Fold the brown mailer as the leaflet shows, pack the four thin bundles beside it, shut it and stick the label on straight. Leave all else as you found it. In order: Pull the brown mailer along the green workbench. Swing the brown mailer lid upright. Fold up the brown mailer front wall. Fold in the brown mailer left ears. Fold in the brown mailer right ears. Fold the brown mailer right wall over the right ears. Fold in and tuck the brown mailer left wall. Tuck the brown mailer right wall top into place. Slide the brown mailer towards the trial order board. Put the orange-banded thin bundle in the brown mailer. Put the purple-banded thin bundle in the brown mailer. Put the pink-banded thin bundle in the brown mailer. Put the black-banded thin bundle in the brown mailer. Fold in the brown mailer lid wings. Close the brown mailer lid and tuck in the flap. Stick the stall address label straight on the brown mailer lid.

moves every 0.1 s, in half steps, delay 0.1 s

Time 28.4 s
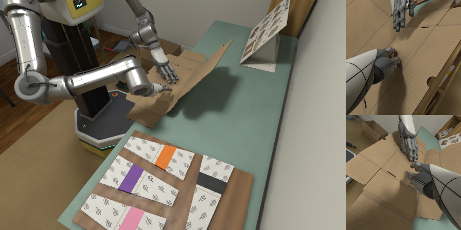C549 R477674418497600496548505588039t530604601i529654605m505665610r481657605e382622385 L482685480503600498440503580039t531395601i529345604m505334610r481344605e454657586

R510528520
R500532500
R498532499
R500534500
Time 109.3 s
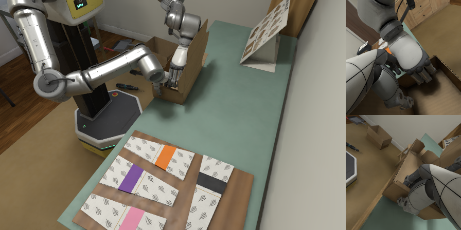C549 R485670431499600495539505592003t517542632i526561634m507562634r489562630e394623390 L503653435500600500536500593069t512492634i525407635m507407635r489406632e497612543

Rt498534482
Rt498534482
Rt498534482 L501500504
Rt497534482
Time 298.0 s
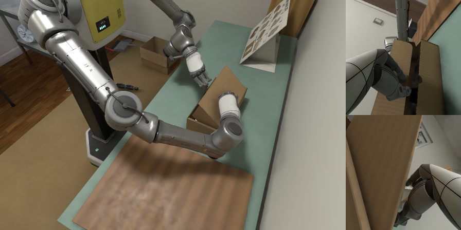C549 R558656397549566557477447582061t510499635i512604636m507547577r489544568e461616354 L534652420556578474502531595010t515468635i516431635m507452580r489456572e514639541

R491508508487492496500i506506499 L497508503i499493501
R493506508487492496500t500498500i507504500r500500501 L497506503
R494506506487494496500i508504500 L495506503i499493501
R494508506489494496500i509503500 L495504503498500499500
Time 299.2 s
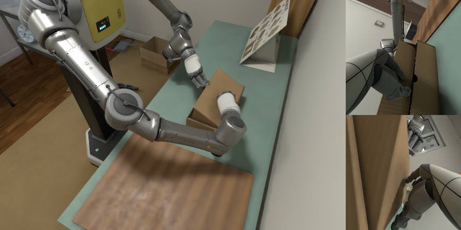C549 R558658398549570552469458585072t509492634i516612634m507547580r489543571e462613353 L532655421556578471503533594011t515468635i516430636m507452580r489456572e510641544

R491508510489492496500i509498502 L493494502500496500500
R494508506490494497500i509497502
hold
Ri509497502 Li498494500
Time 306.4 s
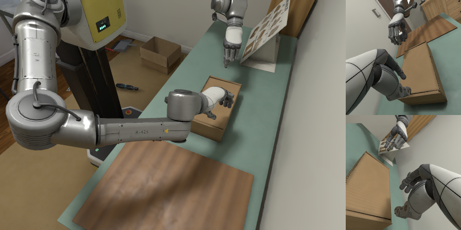C549 R539640377540591512564462567045t514521634i525581635m506581635r488582632e428584321 L557638445498598483510517598011t515468635i517430635m507452580r489456572e536583562

R483484476510532514500
R481486473510532514500
R480488471508532513500
R477490461507530511500
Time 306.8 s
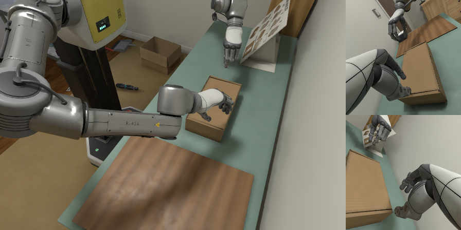C549 R535637371534594511582465545044t514521634i525581635m506581635r488582632e425569319 L558638445498598483510517598011t515468635i517430635m507452580r489456572e536583562

R470492449506530506500
R462498434503528503500
R458504422501524498500
R454506412499524496500
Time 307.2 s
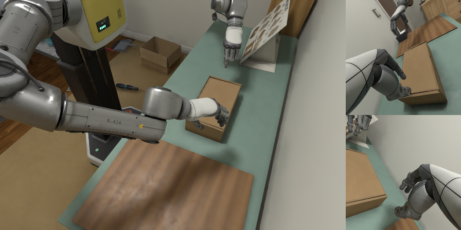C549 R528636358532594508591467525044t514521634i525581635m507581635r488582632e420557318 L558638445498598483510518598011t515468635i517430635m507452580r489456572e536583562

R454508408499524496500
R454510408499524496500
R454510408500524494500
R452508407500522494500
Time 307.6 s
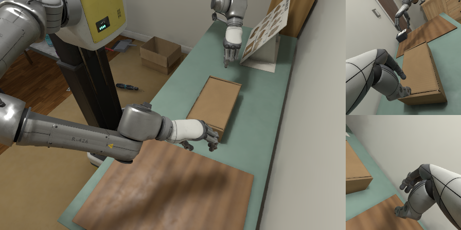C549 R518638337536593501593464507044t514521634i525581635m506581635r488582632e403561316 L557638445498598483510518598011t515468635i517430635m507452580r489456572e536583562

R452510407499524496500e439528502
R454510408499524496500e449524503
R455508410498524493500e451528503
R454508408498524493500e451530508 Le501500496
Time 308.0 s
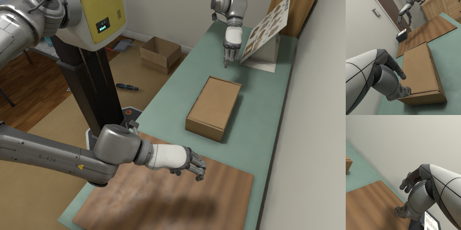C549 R508640316540592494591460491044t514521634i525581635m506581635r488582632e388567316 L557638445498598483510517598011t515468635i517430635m507452580r489456572e536584562

R452510407500524494500
R452508407500524494500
R454510408499524496500
R454510408497524495500
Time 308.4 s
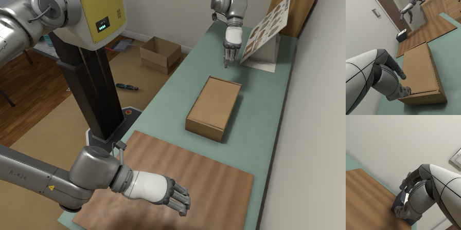C549 R498643295542590487586456475044t514521634i525581635m506581635r488582632e377575318 L557638445498598483510517598011t515468635i517430635m507452580r489456572e536584562

R455508410498524493500
R467506437499518496500
R485502474
hold
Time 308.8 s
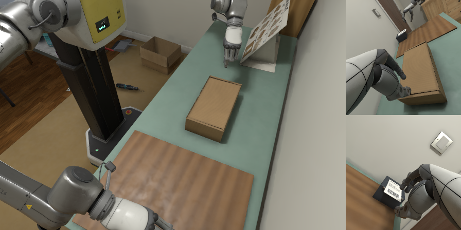C549 R490645278543588481580453463044t514521634i525581635m506581635r488582632e370582320 L557638445498598483510517598011t515468635i517430635m507452580r489456572e536584561

R501496504
R501496504t500501500r500499500
R515508505495498490500t500502500r500498500
R529524501490498478500t501508499i500496500m500498500r500498500
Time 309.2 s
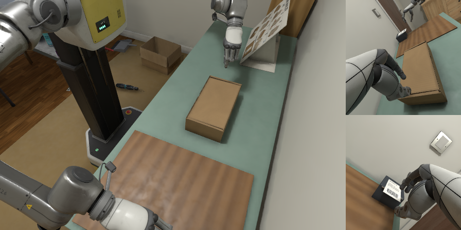C549 R491644278544588480580452464044t514521634i525581635m506581635r488581632e370582320 L557638445498598483510517598011t515468635i517430635m507452580r489456572e536584561

R526536489486500470500t500501500i500498500m500497500
R518538483486502470500t500507499i500496500
R512542483486502470500t499497500i501500500m500499500
R521544488485500468500i500501500
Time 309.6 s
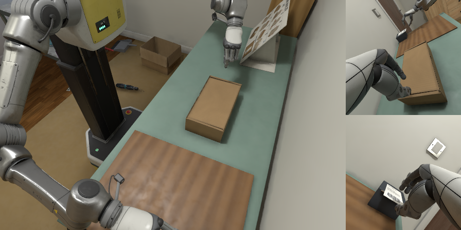C549 R497651275560575473569434469035t515527634i525578635m506579635r489580632e374624336 L557638445498598483509517598011t515468635i517430635m507452580r489456572e536584562

R525546493486502470500i500501500
R528532496491502482500
R525512495
R521500494
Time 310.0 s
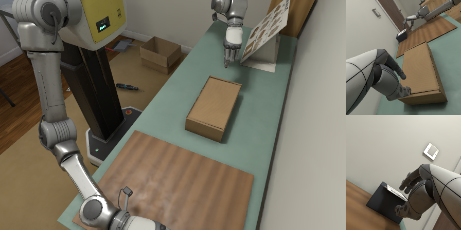C549 R503659273572562468557421475040t514523634i525579635m506579635r489580632e396650358 L558638445498598483510517598011t515468635i517430635m507452580r489456572e536584561

R519498493
R521500494
R518500495
R509498497
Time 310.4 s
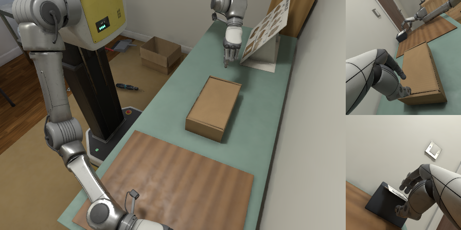C549 R507660271572562468556421475040t514523634i525579635m506579635r488580632e402649358 L557638445498598483510517598011t515468635i517430635m507452580r489456572e536584561

hold
hold
Rt500501500i500498500m500498500r500497500
R499498502t501504500i500495500m500495500r500494500
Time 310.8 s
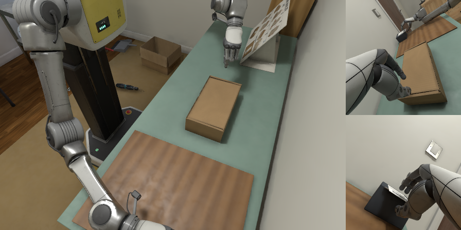C549 R508659271572562468556421475040t514523634i525578635m506579635r489579632e404649357 L557638445498598483510517598011t515468635i517430635m507452580r489456572e536584562

hold
Rt501504500i500495500m500495500r500494500
Ri500495500m500495500r500494500
Rt500503500i500495500m500495500r500494500
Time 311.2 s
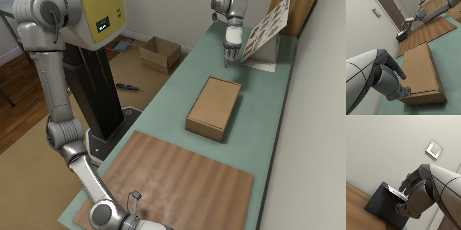C549 R508660271572562468556421475029t515527634i525573635m506573635r489572632e404649357 L558638445498598483510517598011t515468635i517430635m507452580r489456572e536584561

Ri500495500m500495500r500494500
Rt500503500i500495500m500495500r500494500
Rt500503500i500495500m500495500r500494500
Rt500503501i500495500m500495500r500494500
